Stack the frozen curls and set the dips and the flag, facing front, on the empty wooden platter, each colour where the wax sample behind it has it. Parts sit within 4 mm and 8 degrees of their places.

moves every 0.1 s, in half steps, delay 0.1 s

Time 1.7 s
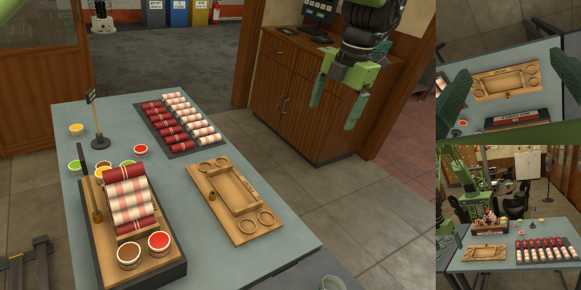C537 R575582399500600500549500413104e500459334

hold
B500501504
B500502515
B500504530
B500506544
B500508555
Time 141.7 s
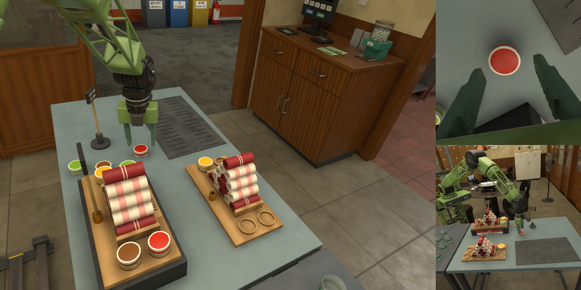C537 R448640427501600500599499513062e442501340

R497502500
hold
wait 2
R500500500
R500502500
hold
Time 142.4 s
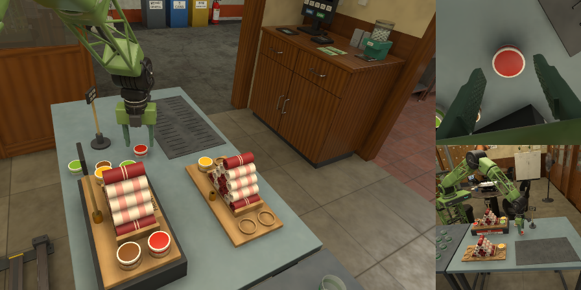C537 R448641427500600500599500513062e441501340

hold
hold
R500514500
R500528500
R500532500
R500526500
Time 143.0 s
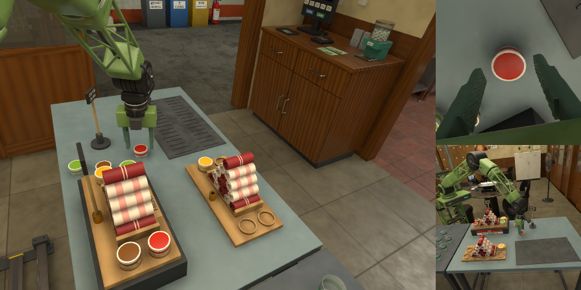C537 R448644427500600500599500513062e441503341

R500520500
R500514500
hold
hold
R500500500500500500479
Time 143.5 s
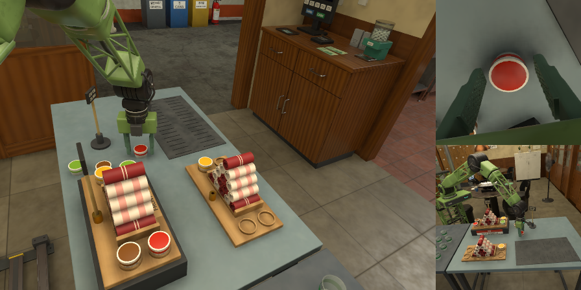C537 R448648427500600500599500513062e442506342

hold
hold
hold
R500498500
R504486499
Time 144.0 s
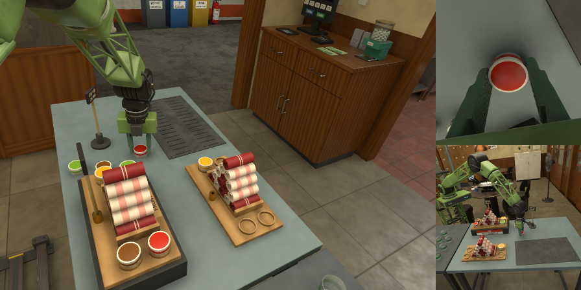C537 R448648427500600500599500513043e442507342

R509472495500500500497
R529456482
R552448468
R570446459
R577450453
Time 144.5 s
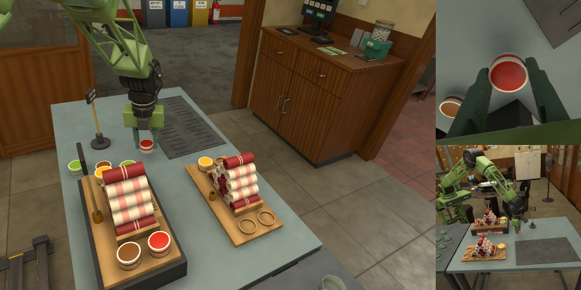C537 R458637421500600500599500513043e448495336

R581452450
R582450449
R581452450
R579452451
R581452450
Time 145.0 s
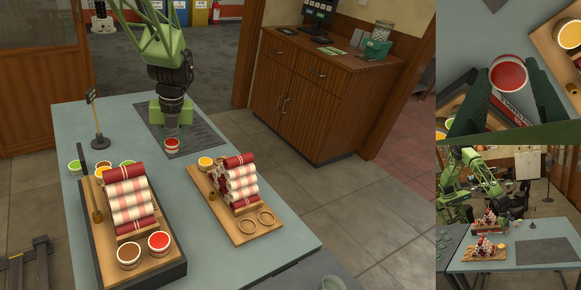C537 R480624407500600500599500513043e462480326

R581450450
R581450450
R581452450
R582456449
R584464448
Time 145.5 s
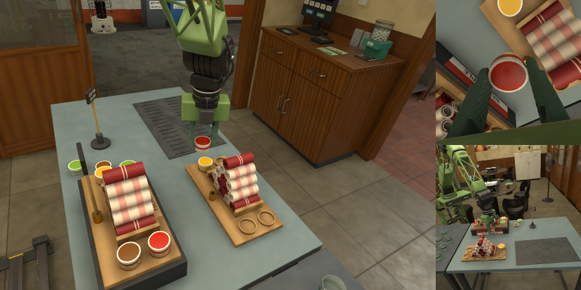C537 R500612394500600500599500513043e473469316

R587478448
R588496447
R585516449
R577534453
R567558459
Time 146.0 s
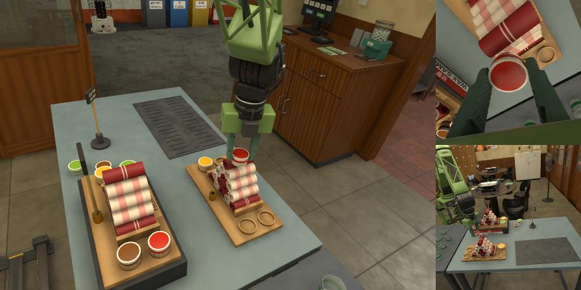C537 R524610380500600500599500513043e487464306

R558576463
R555584466
R553582467
R546576471
R536566478
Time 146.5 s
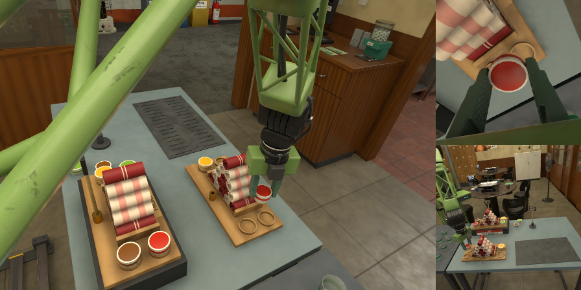C537 R541633369500600500599500513043e505478308

R523546487
R512528493500500500500
R503512497
hold
hold
